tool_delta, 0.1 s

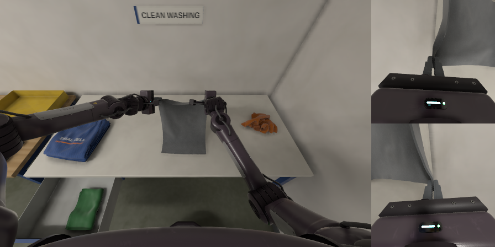R 116 505 585, 0 56 83, 0 -83 56, 3. L -142 505 586, 42 51 75, 0 83 -56, 5. Base. Head 0 50. Camera 1646, 0 77 64, 100 0 0

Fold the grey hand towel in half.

R498501503500500500502 L499500501500500500502 B500500500
